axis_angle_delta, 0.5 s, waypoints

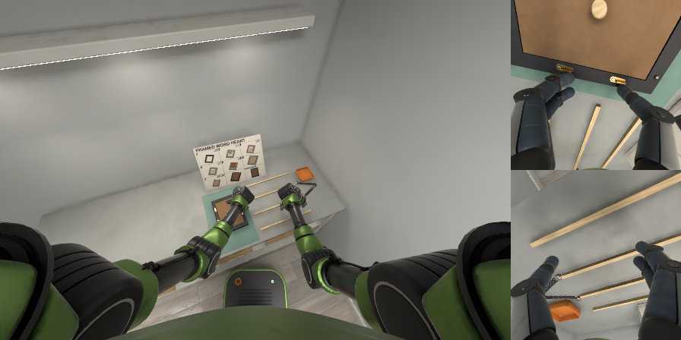R 506 -222 65, 9 2 -100, -5 100 2, 111, tips 0 -65 146, 12 64 147, -12 63 146. L 538 85 38, -1 -1 -100, 86 50 -1, 62, tips 0 40 145, 12 -39 147, -12 -39 147. Base. Head 0 55. Camera 106 -1 1018, 57 0 -82, 0 -100 0

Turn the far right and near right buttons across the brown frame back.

right rotation: -0.98 -0.21 -0.01 0.1; index: 0.0 0.0 0.0; middle: 0.0 0.0 0.0
left position: -1.4 1.7 0.0; gripper: 6.2; thumb: 0.0 0.0 0.0; index: 0.0 0.0 0.0; middle: 0.0 0.0 0.0
base: 0.0 0.0 0.0
